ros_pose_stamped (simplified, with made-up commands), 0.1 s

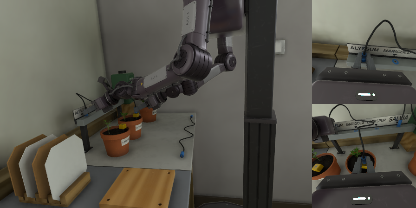R 432 101 943, 87 24 -42, 26 -97 -1, 14. L 574 289 973, 88 24 -42, 26 -97 0, 14. Base. Camera -111 897 1165, 47 -86 -21, -88 -46 -8
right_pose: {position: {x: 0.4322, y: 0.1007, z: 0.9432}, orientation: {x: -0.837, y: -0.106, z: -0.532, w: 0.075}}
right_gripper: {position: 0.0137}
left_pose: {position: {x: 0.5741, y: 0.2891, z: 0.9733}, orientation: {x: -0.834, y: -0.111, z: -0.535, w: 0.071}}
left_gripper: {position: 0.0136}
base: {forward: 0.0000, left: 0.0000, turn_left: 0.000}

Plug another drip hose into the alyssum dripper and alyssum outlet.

right_pose: {position: {x: 0.4270, y: 0.0961, z: 0.9226}, orientation: {x: -0.847, y: -0.110, z: -0.516, w: 0.069}}
right_gripper: {position: 0.0003}
left_pose: {position: {x: 0.5685, y: 0.2894, z: 0.9517}, orientation: {x: -0.844, y: -0.110, z: -0.519, w: 0.072}}
left_gripper: {position: 0.0003}
base: {forward: -0.0001, left: 0.0000, turn_left: 0.000}
